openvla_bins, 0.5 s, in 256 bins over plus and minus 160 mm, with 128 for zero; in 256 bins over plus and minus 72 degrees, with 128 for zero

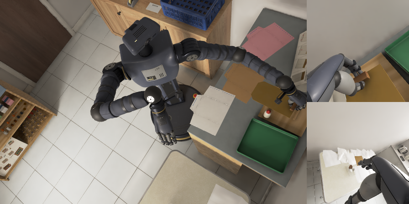R 82 128 1152, 25 35 90, 19 90 -40, 96, tips 15 -12 123, 21 106 124, 4 106 125, -13 107 122, -28 104 102. L 810 25 1440, 26 36 90, -80 -44 41, 15, tips 15 -30 124, 23 -60 125, 6 -60 125, -10 -43 56, -22 -42 50. Base. Camera 2454, -25 -35 -90

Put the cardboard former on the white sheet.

128 128 128 128 128 128 255 128 128 128 128 128 128 128 128 128 128 128 128 128 128 128 45 140 147 128 128 128 1 128 129 128 128 127 129 128 128 128 128 128 128 128 128 128 128 128 128
